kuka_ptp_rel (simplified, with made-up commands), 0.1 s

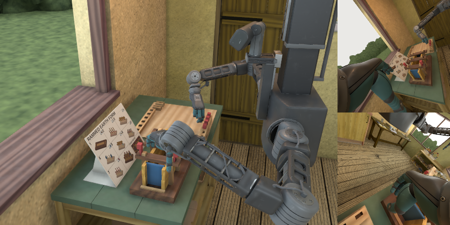R joints 76 90 -84 111 123 -80 -93, 367 -382 199, 4 -1 -100, -31 95 -3, 30, tips 15 24 124, 23 69 125, 6 69 125, -10 40 66. L joints 96 85 -74 107 128 -68 -37, 470 328 433, 13 -23 -96, -48 84 -26, 96, tips 15 12 123, 21 -106 124, 4 -106 125, -13 -107 122. Torso joints 397. Base. Camera 339 1294 1104, 10 -88 -46, -99 -12 0

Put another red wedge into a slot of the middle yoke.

R: PTP_REL {A1 -1.04, A2 2.39, A3 -0.60, A4 -1.33, A5 0.75, A6 1.61, A7 -0.79}
R: GRIP(30.4)
